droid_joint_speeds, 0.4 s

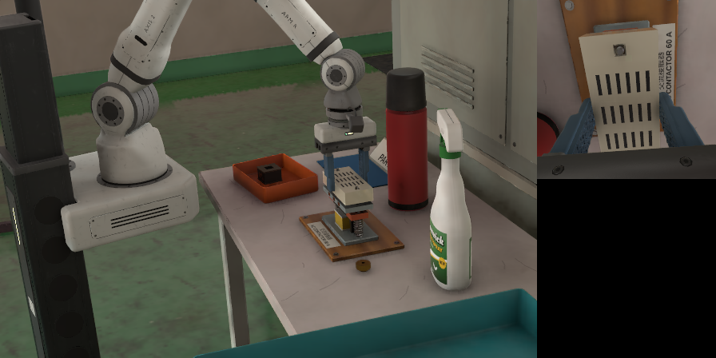R joints 50 27 111 0 42 -128, 372 -376 913, -1 0 -100, -98 21 1, 56. Torso joints 481. Camera -471 -1783 1553, 40 84 -36, 89 -46 -8

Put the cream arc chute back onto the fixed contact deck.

[0.00, 0.04, 0.01, 0.00, -0.05, 0.00, 0.58, 0.000]
